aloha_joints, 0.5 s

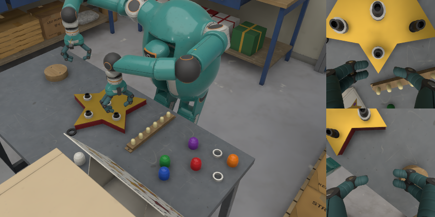R joints 57 92 -39 123 98 -91 91, 357 -341 144, 1 1 -100, 74 -68 0, 48, tips 0 -33 129, 12 32 131, -12 32 131. L joints 101 41 -84 98 -84 81 -123, 437 36 98, 0 1 -100, -93 35 0, 49, tips 0 34 130, 12 -32 131, -12 -32 131. Torso joints 478. Base. Camera 1048 808 948, -57 -49 -66, -66 75 1
[1.755, 0.711, -1.458, 1.713, -1.465, 1.407, -2.152, 0.39, 0.000, 0.034, 0.130, 0.012, -0.032, 0.131, -0.012, -0.032, 0.131, 0.986, 1.604, -0.674, 2.155, 1.719, -1.583, 1.580, 0.38, 0.000, -0.033, 0.129, 0.012, 0.032, 0.131, -0.012, 0.032, 0.131, 0.478, 0.000, 0.000, 0.000]

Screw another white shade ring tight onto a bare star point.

[1.687, 1.110, -1.461, 1.951, -1.449, 1.391, -1.563, 0.38, 0.000, 0.033, 0.130, 0.012, -0.032, 0.131, -0.012, -0.032, 0.131, 0.986, 1.602, -0.676, 2.156, 1.715, -1.583, 1.583, 0.38, 0.000, -0.033, 0.129, 0.012, 0.032, 0.130, -0.012, 0.032, 0.130, 0.478, 0.000, 0.000, 0.000]
